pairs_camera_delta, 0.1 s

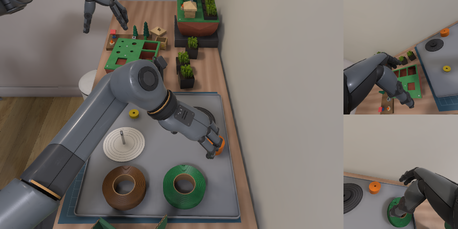R 53 52 610, 7 50 86, 92 29 -25, 83, tips 17 -3 123, 28 97 125, 6 97 125, -17 97 121. L -206 -273 781, -2 65 76, -96 20 -19, 96, tips 17 13 122, 29 -106 123, 6 -107 125, -18 -107 121. Camera 670, 2 -65 -76

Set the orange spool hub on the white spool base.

R: position x=+34 y=-1 z=+44 rotation rx=+1.9 ry=+5.1 rz=+4.9 grip=-1 thumb thumb_x=+0 thumb_y=+0 thumb_z=+0 index index_x=+0 index_y=+0 index_z=+0 middle middle_x=+0 middle_y=+0 middle_z=+0 ring ring_x=+0 ring_y=+0 ring_z=+0 | L: position x=+0 y=+0 z=+0 rotation rx=-0.1 ry=+0.0 rz=+0.0
